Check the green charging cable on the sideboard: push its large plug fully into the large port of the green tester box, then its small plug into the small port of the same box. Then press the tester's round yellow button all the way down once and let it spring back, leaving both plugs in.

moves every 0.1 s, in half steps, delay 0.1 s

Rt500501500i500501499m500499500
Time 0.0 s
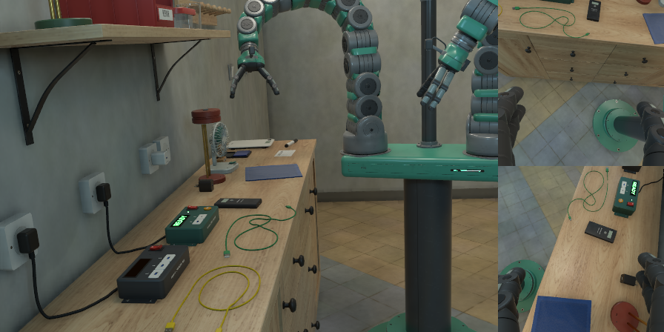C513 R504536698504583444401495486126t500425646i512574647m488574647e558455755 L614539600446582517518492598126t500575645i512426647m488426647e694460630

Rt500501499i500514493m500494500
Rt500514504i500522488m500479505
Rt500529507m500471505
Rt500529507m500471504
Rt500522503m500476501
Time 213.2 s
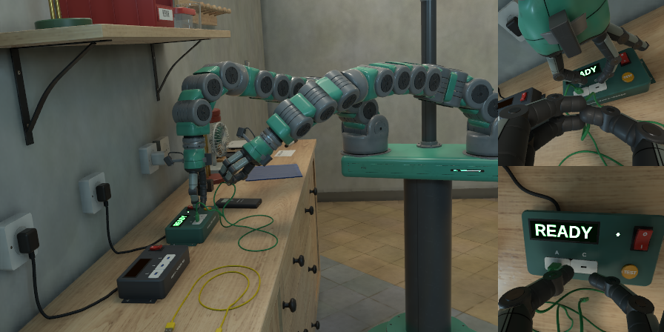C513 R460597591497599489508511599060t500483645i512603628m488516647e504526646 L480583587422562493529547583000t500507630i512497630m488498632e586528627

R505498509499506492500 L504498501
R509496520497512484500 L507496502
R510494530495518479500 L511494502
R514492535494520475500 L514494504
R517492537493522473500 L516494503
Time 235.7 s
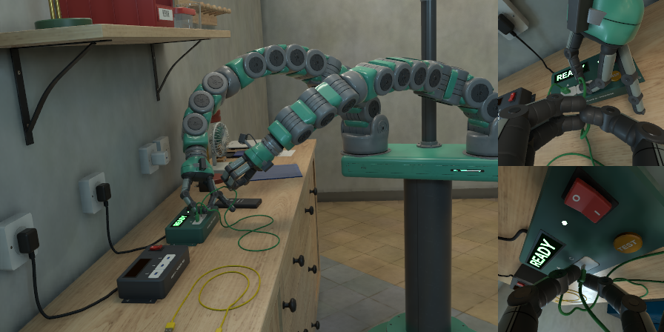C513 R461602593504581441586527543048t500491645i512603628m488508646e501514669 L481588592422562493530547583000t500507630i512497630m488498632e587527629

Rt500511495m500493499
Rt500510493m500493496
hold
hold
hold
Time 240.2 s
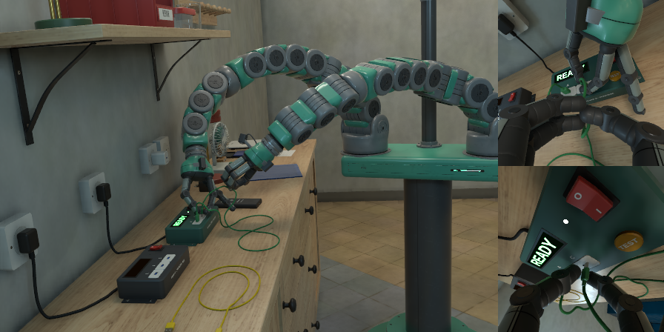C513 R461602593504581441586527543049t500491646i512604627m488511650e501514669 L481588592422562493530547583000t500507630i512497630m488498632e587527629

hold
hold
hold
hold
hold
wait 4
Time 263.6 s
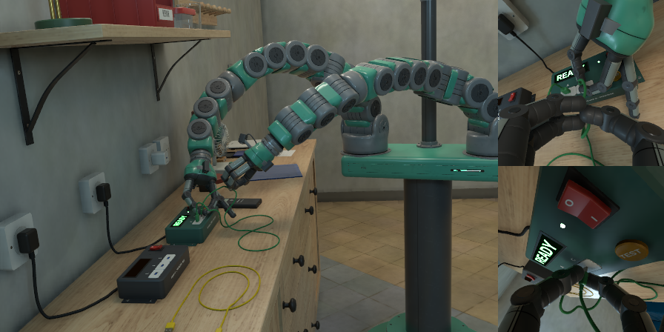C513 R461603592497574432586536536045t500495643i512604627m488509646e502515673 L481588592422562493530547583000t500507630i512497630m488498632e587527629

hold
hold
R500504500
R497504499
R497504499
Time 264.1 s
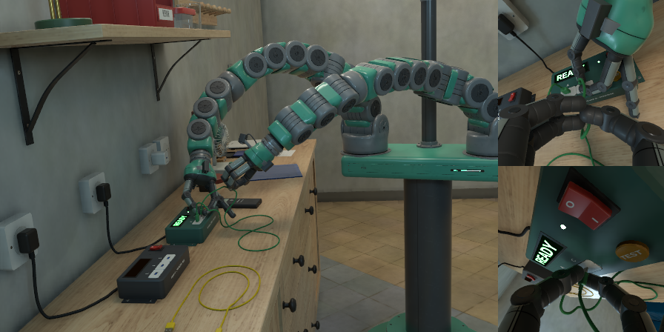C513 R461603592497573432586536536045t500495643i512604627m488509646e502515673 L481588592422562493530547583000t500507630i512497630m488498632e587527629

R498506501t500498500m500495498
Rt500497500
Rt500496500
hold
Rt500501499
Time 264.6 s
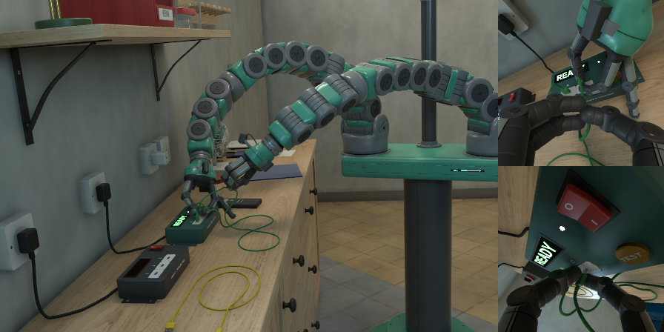C513 R461604592498574432586536536047t500491643i512604627m488507645e502516673 L481588592422562493530547583000t500507630i512497630m488498632e587527629

Rt500505498
hold
hold
Rt500502500
Rt500496500m500503500
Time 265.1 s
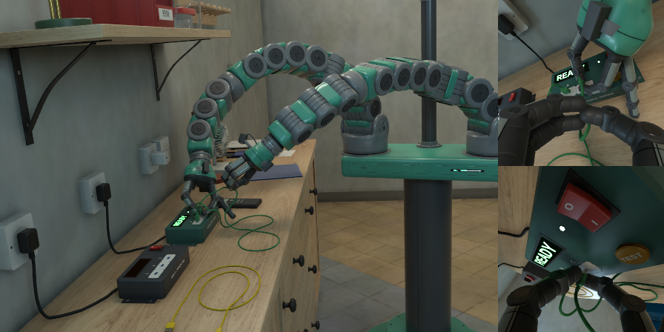C513 R461604592498574432586536536046t500493643i512604627m488508645e502516673 L481588592422562493530547583000t500507630i512497630m488498632e587527629

hold
Rt500496500
Rt500496500m500503500
Rt500496500m500503500
Rt500498500
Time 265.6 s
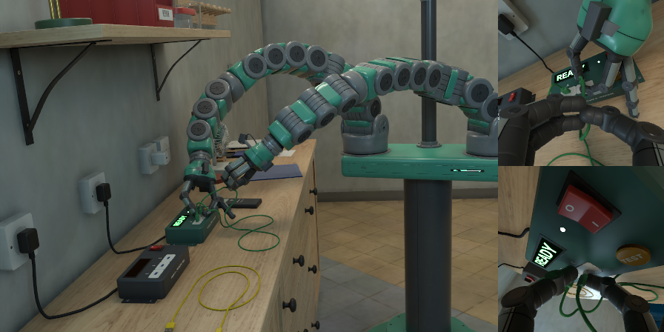C513 R461604592497574432586536536053t500487643i512604627m488511645e501516673 L481588592422562493530547583000t500507630i512497630m488498632e587527629

Rm500503499
hold
Rm500504500
Rm500505501
Rm500507502
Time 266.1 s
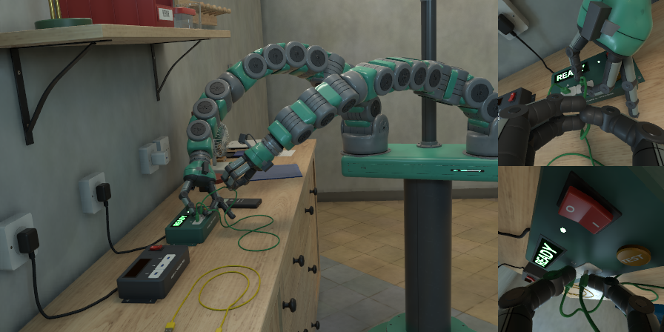C513 R461604592497574432586536536056t500486643i512604627m488513644e501516673 L481588592422562493530547583000t500507630i512497630m488498632e587527629

Rm500506502
hold
hold
R502496499m500504502
R502490499
R503484501
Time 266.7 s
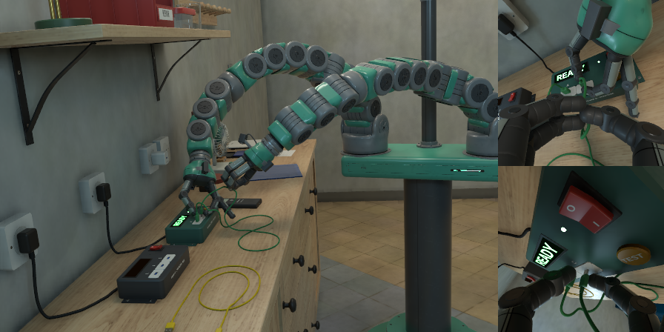C513 R461603592497574432586536536057t500486643i512604627m488516645e501515673 L481588592422562493530547583000t500507630i512497630m488498632e587527629

R501482504t500499501m500500501
R501486502t500498502m500499501
Rt500498502
Rt500498501m500498500
hold
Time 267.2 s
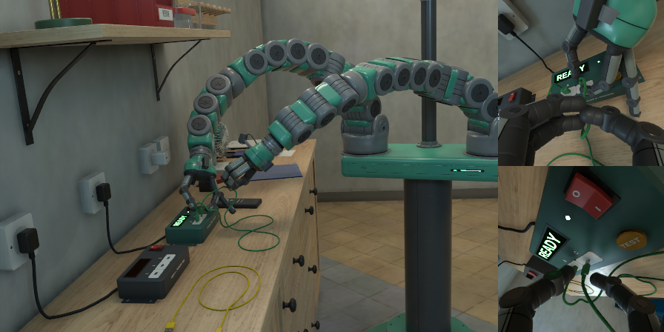C513 R461600593497574432586536536060t500484645i512604627m488517647e502513674 L481588592422562493530547583000t500507630i512497630m488498632e587527629

Ri500499501
R501498502
R503496503
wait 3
Rt500510500m500490499
hold
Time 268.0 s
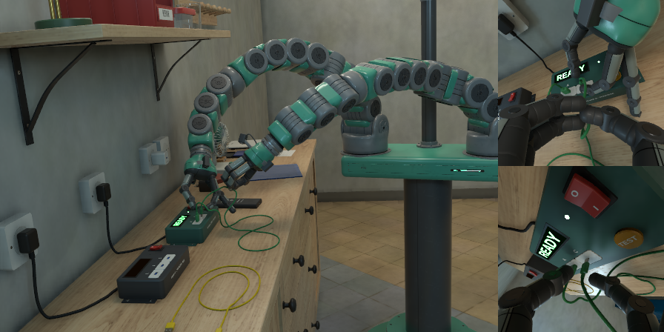C513 R461600593497574432586536536060t500483645i512604628m488516647e502512674 L481588592422562493530547583000t500507630i512497630m488498632e587527629

hold
Rt500503499
Rt500502499m500497499
Rm500495499
Rt500503499m500494498
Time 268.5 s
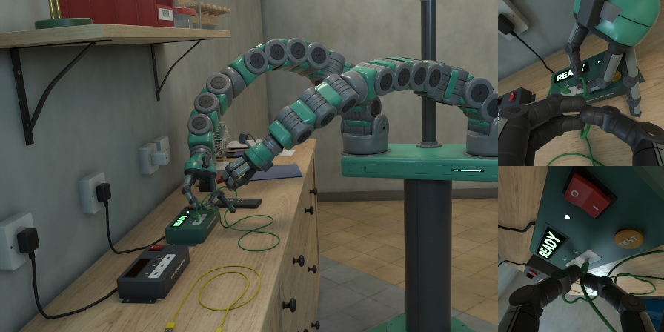C513 R461600593497574432586536536047t500492645i512603628m488508646e502512674 L481588592422562493530547583000t500507630i512497630m488498632e587527629

Rt500505497m500493497
Rt500508495m500493497
Rt500511493m500492496
hold
hold
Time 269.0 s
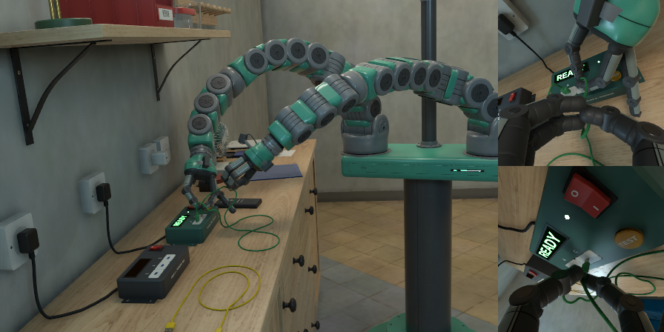C513 R461600593497574432586536536043t500495643i512603628m488506646e502512674 L481588592422562493530547583000t500507630i512497630m488498632e587527629

Rt500497503m500500499
Rt500498503m500500501
R500500500t500499502m500499500
R499502498t500502499
R499502496t500506495m500497499
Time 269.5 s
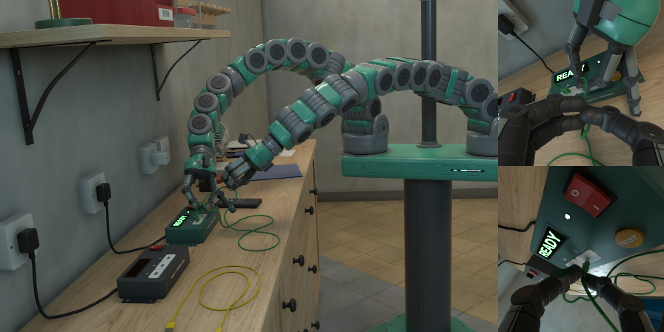C513 R461600593497574432586536536045t500493645i512603628m488507646e502512674 L481588592422562493530547583000t500507630i512497630m488498632e587527629

R499504496t500506494
hold
R497504499
R497504499t500498503m500499499
R499504498t500499504
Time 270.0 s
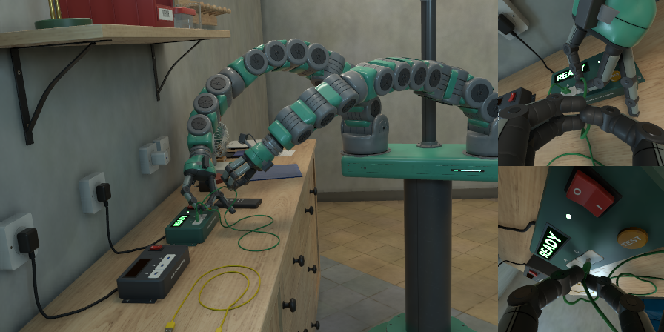C513 R461600592498574432586536536043t500495641i512603628m488507646e502513674 L481588592422562493530547583000t500507630i512497630m488498632e587527629

Rt500501504m500498499
Rt500505500
R500504500t500509496
Rt500508494
hold
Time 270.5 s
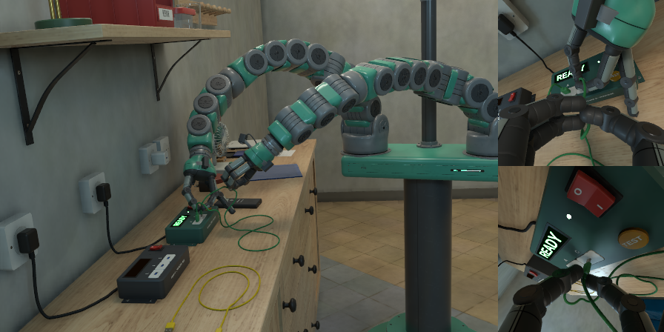C513 R461600592497573432586536536043t500495645i512603628m488507646e502513674 L481588592422562493530547583000t500507630i512497630m488498632e587527629

hold
hold
hold
R499504503
R499506503
hold
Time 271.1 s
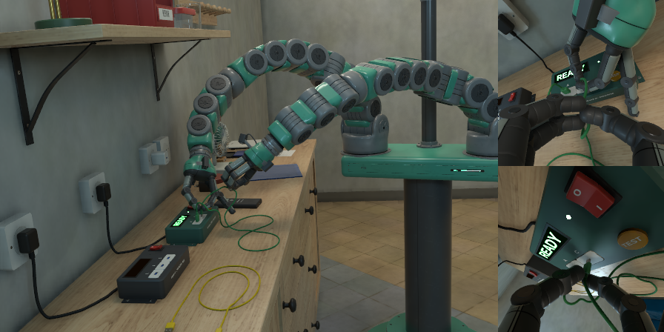C513 R461600592497573432586536536043t500496643i512603628m488508645e502513674 L481588592422562493530547583000t500507630i512497630m488498632e587527629

R500506500t500497502m500498500
Rt500497501m500497500
Rt500499499m500495500
Rt500503496
Rt500507494
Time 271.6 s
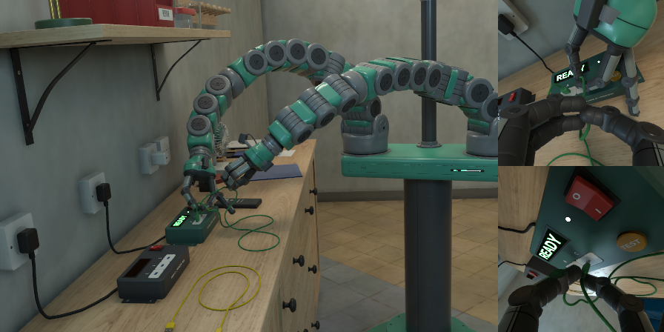C513 R461600593497573432586536536045t500492644i512603628m488505645e502513674 L481588592422562493530547583000t500507630i512497630m488498632e587527629

Rt500511492m500499501
hold
hold
hold
hold
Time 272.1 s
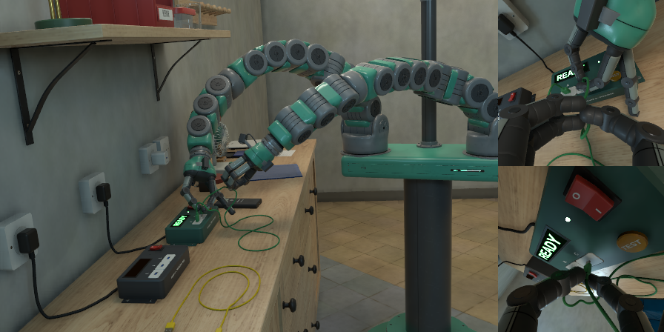C513 R461601593497573432586536536042t500497639i512603628m488508648e502513674 L481588592422562493530547583000t500507630i512497630m488498632e587527629

hold
hold
Rt500478506m500511500
Rt500469508m500513499
Rt500468507m500512498
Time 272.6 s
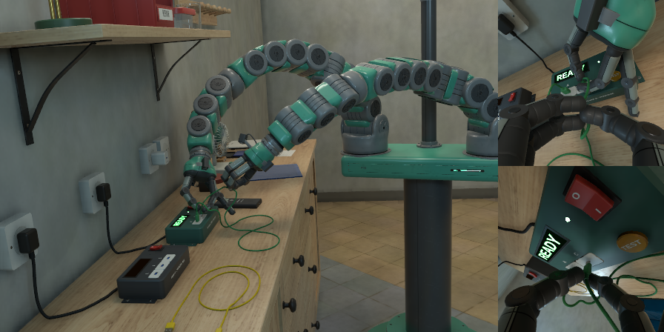C513 R461601593497574432586536536052t500489642i512603628m488512648e502513674 L481588592422562493530547583000t500507630i512497630m488498632e587527629

Rt500487503m500506500
Rt500506500m500499500
Rt500513499m500497500
Rt500513499m500496500
hold
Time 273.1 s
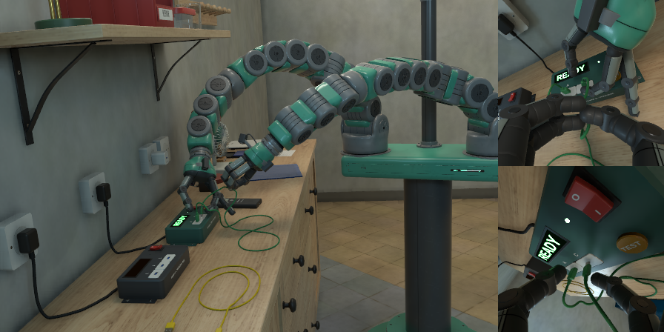C513 R461601593497574432586536536067t500477646i512603628m488518647e502514674 L481588592422562493530547583000t500507630i512497630m488498632e587527629

hold
R500498500506494504500
R500496500513488508500t500501500
R498494501518484511500 L501502497
R498494501522480514500
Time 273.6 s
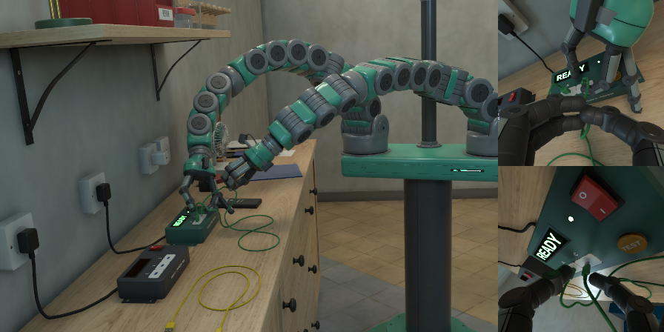C513 R461601593498578437582537543061t500482646i512603628m488516647e502512672 L481588592422562493530547583000t500507630i512497630m488498632e587527629

R500494500522478516500 L501502497
R503496501523478513500 L501500497
R500494500525480513500 L501502496
R497492499525480511500
R499494498525478511500 L501502497
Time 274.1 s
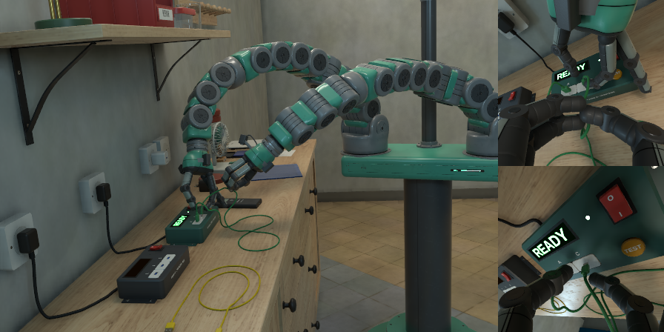C513 R461599593499589455567534566061t500482646i512603628m488516647e505509663 L481589591422562493530547583000t500507630i512497630m488498632e587528629

R497494499524478509500 L501500497
R499496498524476509500 L501500497
R497496499522476509500 L501502497
R501498497520474508500 L501502497
R501496496515472508500 L501502497
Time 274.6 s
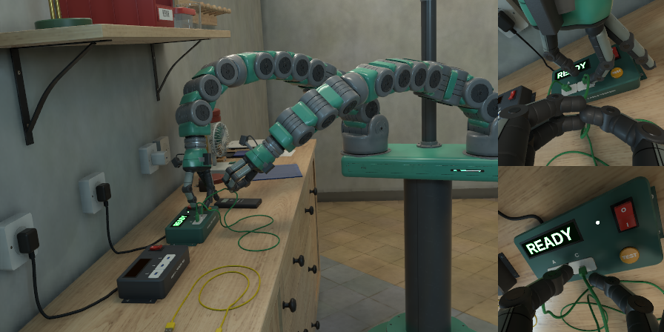C513 R461598593498597475548523585061t500482646i512603628m488516647e506513654 L481589591422562493530547583000t500507630i512497630m488498632e587528628

R501496496513468508500 L501500497
R501500497513468508500 L501502496
R499498498511468509500
R501498497509468508500 L501502497
R503498497506468506500 L501500497
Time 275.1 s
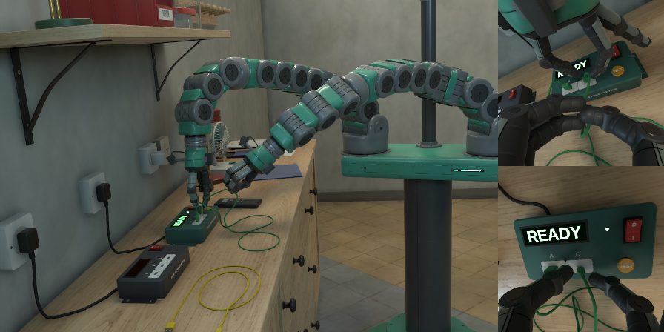C513 R461597593496599486520514597061t500482646i512603628m488516647e506518649 L481589590422562493530547583000t500507630i512497630m488498632e587529628

R499498498506468506500 L501500497
R501500497504466507500e497516499 L501502497
R503502497504466507500 L501502497
R502502499504466505500 L501502497
R503500497506466504500
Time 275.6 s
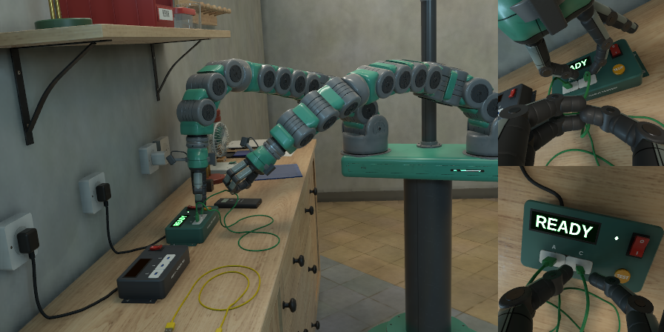C513 R461597592494599490489510599061t500482646i512603628m488516647e506521648 L482590589422562493530547583000t500507630i512497630m488498632e587529628

R499498498506466504500 L499502498
R501498497503466503500 L501502496
R502500499505466503500e499512496
R502502499505466503500e502506489 L501500497
R503502497505468503500e502508489 L501502497
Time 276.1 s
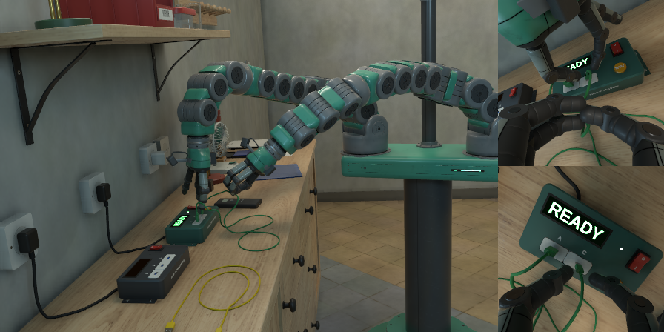C513 R462597592493599492458504591061t500482646i512603628m488516647e505525647 L482590589422562493530547583000t500507630i512497630m488498632e587530627

R501500497505472503500e502504489
R501500497504478501500e504500488
R501500497503484501500e505496490
Re503498495
R500500500500498500500 L500500500
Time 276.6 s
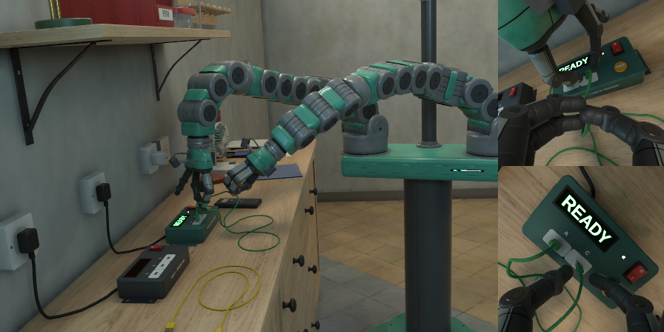C513 R462597592493600494440500580061t500482646i512603628m488516647e506525644 L482590588422562493530547583000t500507630i512497630m488498632e587530627

hold
hold
R501504497i500501499
R503506497
hold
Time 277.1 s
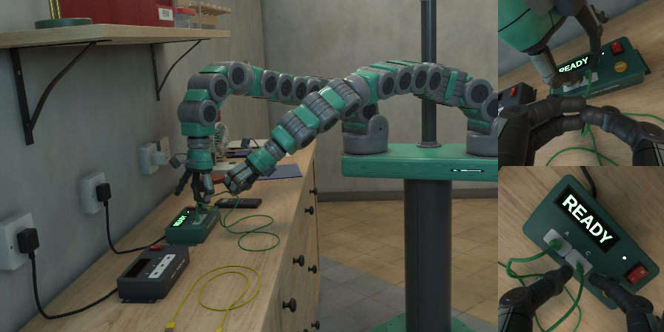C513 R462598591494600494440501580061t500482646i512604628m488516647e507525644 L482590588422562493530547583000t500507630i512497630m488498632e587530627

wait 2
Rt500506499m500494499
hold
Rt500506499m500494499
Rt500506499m500494499
Rt500506499m500494498
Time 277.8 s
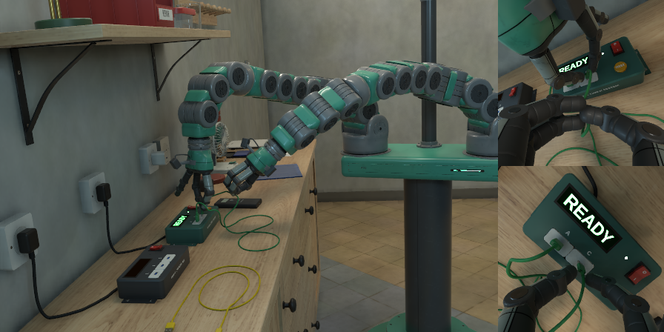C513 R462598591494600494440501580053t500488645i512604627m488511646e507525644 L482590588422562493530547583000t500507630i512497630m488498632e587530627

Rt500505499m500494498
Rt500504499
Rt500506498m500495498
Rt500509496m500494497
Rm500493497
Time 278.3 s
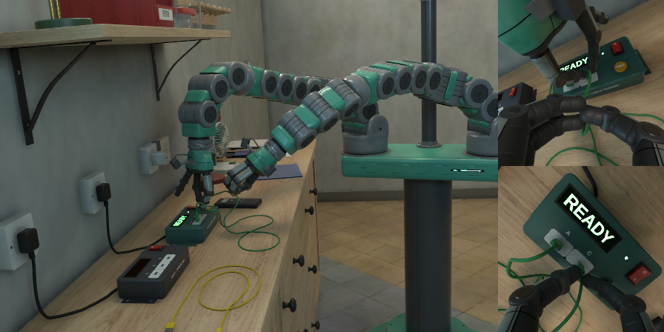C513 R462598591494600494440501580046t500493644i512604627m488508645e507525644 L482590588422562493530547583000t500507630i512497630m488498632e587530627

Rt500508496
hold
hold
R500502500t500508496
R499504498
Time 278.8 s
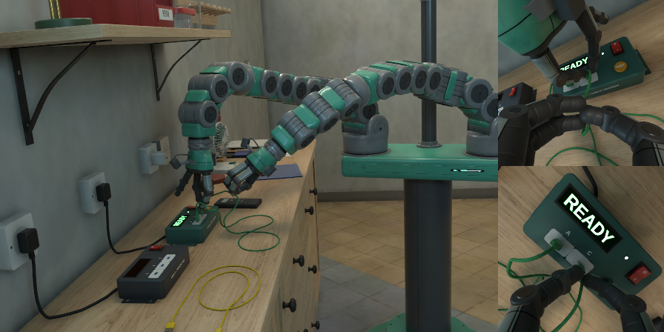C513 R462598591494600494440501580045t500494644i512604627m488508646e507525644 L482590588422562493530547583000t500507630i512497630m488498632e587530627

R499506496
R497506497
R497506497t500502498m500494498
R497506497
Rm500493497
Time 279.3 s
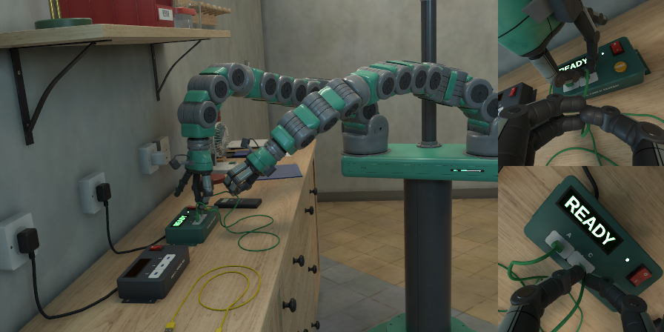C513 R462598591494600494440501580045t500495643i512604627m488509646e506527643 L482590588422562493530547583000t500507630i512497630m488498632e587530627

hold
Rm500493497
Rt500502499
hold
hold
R502506499
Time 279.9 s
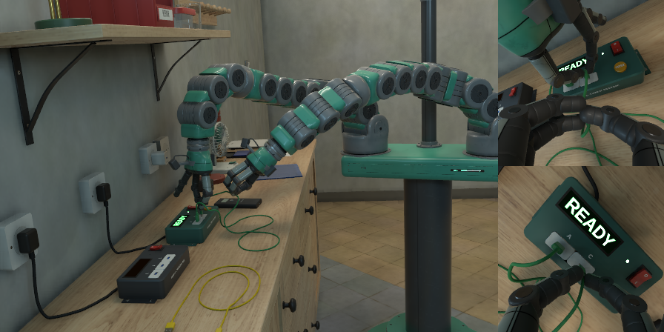C513 R462598590493600494440501580045t500494643i512604627m488509645e506528643 L482590588422562493530547583000t500507630i512497630m488498632e587530627

R501508497
R501510496e504502492
Re506498492
R503510497m500494498
hold
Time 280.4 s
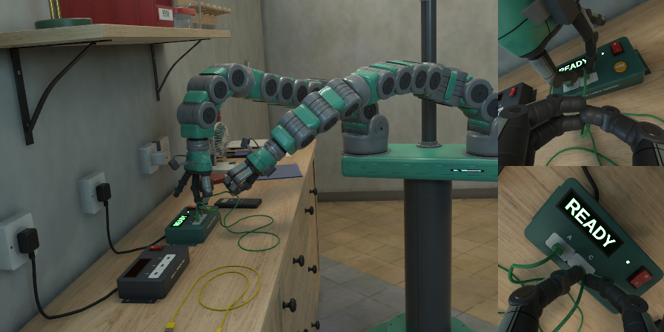C513 R461598590493600494440501580045t500494642i512604627m488509645e507528642 L482590588422562493530547583000t500507630i512497630m488498632e587530627

hold
R501510497
Rt500501499
Rm500495499
hold
R502508499
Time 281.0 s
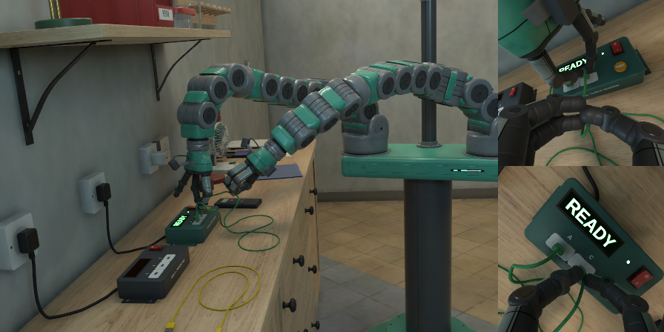C513 R462598590493600495440500580045t500494642i512604627m488509645e507528642 L482590588422562493530547583000t500507630i512497630m488498632e587530627

R503508501
R503506501
R501506502
R501504504t500502499
R501504504 L499500498
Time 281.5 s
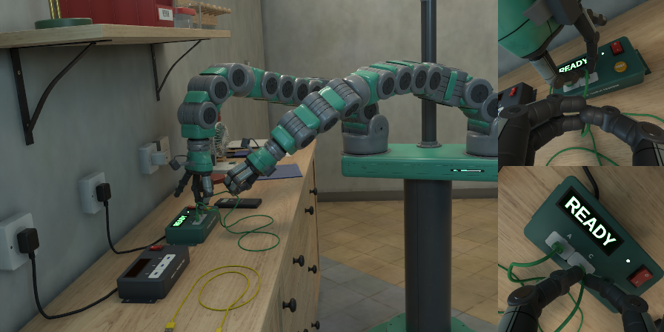C513 R462598590493600495440500580046t500494642i512604627m488509645e507526642 L482590588422562493530547583000t500507630i512497630m488498632e587530627

R501504504
R502502506
hold
hold
hold
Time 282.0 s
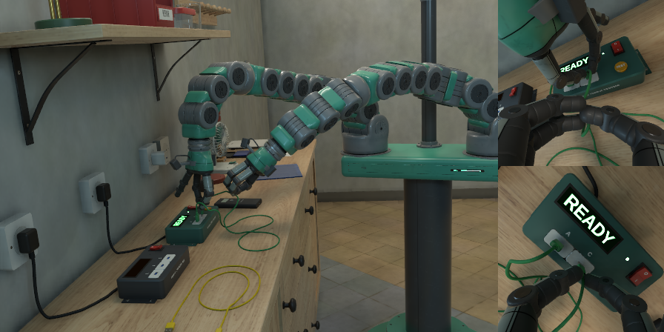C513 R462598591493600494440501580046t500494642i512604627m488509645e508524643 L482590588422562493530547583000t500507630i512497630m488498632e587530627

Rt500495500m500503500
hold
hold
Rt500495500m500504500
Rt500495500
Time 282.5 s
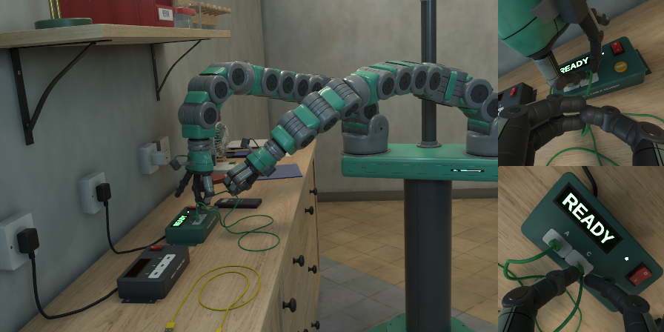C513 R462599591494600494440501580051t500490642i512604627m488511645e507524643 L482590588422562493530547583000t500507630i512497630m488498632e587530627

Rt500498501m500502500 L500500500
Rm500500501
Rt500501502
hold
Rt500499501
Rt500499501
hold
R500500500500498500500t500499501
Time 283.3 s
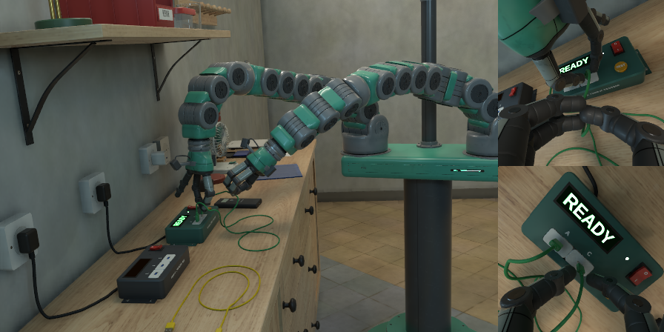C513 R462599591494600494440501580056t500486644i512604627m488513646e508524643 L482590588422562493530547583000t500507630i512497630m488498632e587530627

R500500500503494503500 L501500504
R502498499506488504500 L502500506
R503496497507480508500 L501500508
R501498497510476509500 L499500509
R502498499510476509500 L499500511
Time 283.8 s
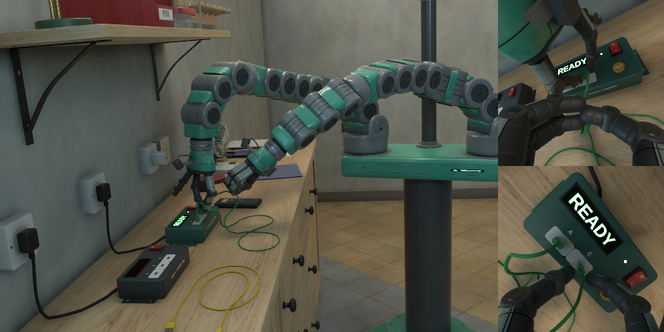C513 R463598591489599498432495573057t500485645i512604627m488513646e509524642 L482590589422562493530547583000t500507630i512497630m488498632e588529627

R502500499510476509500 L501500510
R501500497510476509500 L501500510
R502502499507478508500 L501502510
R502502499506484506500 L501502508
R502500499504490505500 L501502504
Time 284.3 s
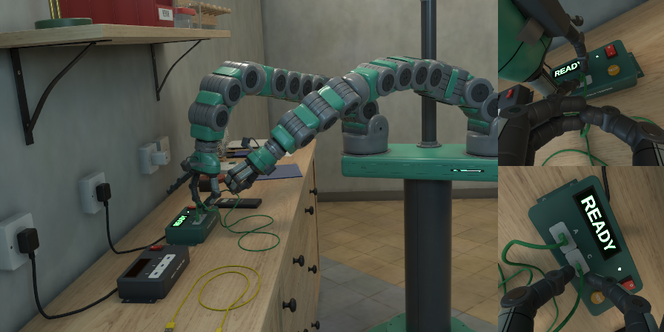C513 R463598591482598503419483556057t500485645i512604627m488513646e513524639 L482590592422562493530547583000t500507630i512497630m488498632e588528629

R501500497501494504500
L500500500
hold
R499498498500500500500
hold
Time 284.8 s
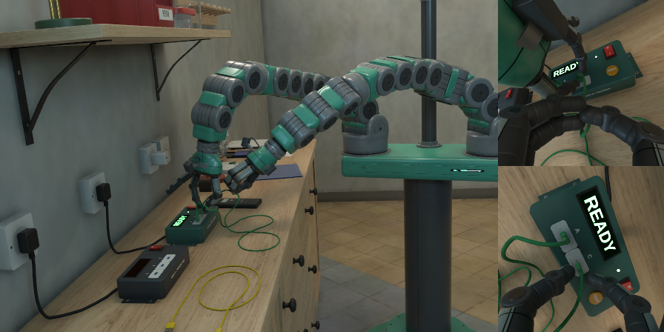C513 R463598591480598503417481553057t500485645i512604627m488513646e514523639 L482590592422562493530547583000t500507630i512497630m488498632e588528629

hold
R503498501
R504496501
hold
hold
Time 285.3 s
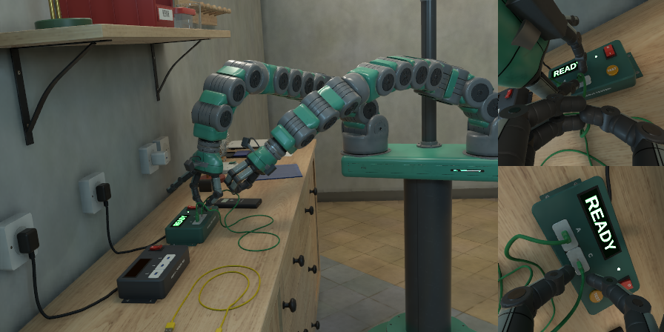C513 R463598591480598503417481553057t500485645i512604627m488513646e515523639 L482590592422562493530547583000t500507630i512497630m488498632e588528629

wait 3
Rt500506499m500495499
hold
Rt500506499m500495499
Rt500506499m500495499
Rm500495499
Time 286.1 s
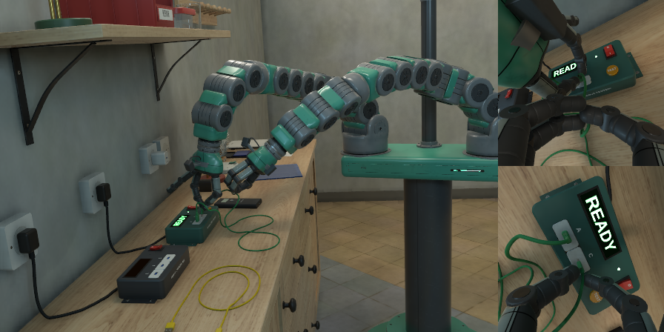C513 R463598591480598503417481553049t500491644i512604627m488509646e515523639 L482590592422562493530547583000t500507630i512497630m488498632e588528629

hold
Rt500506498
Rt500508496
Rt500509496
hold
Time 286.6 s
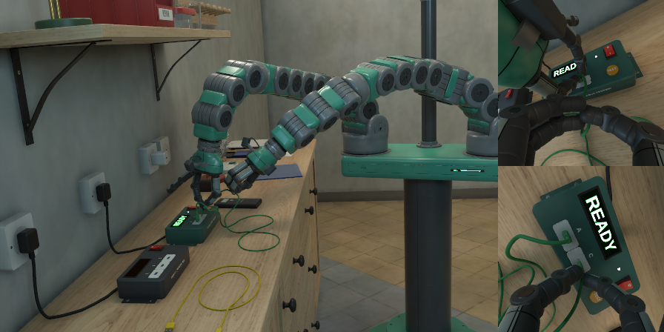C513 R463598591480598503417481553045t500494644i512604627m488508646e515523639 L482590592422562493530547583000t500507630i512497630m488498632e588528629

Rm500494497
Rm500493497
Rt500505497
R500502500t500503498
Rt500502498
R497504499
